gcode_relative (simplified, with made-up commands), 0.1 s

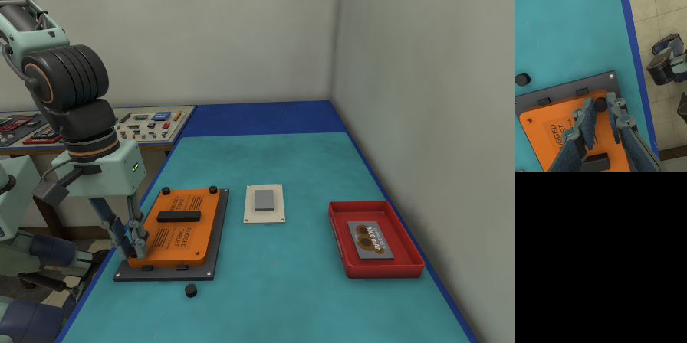R 353 -327 47, 1 -1 -100, -92 40 -1, 17. Base. Camera 429 -745 400, 30 80 -52, 93 -38 -4

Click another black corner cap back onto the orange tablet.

G91 G1 X0.0 Y0.0 Z6.9 A0.0 B0.0 C0.0 S6.2
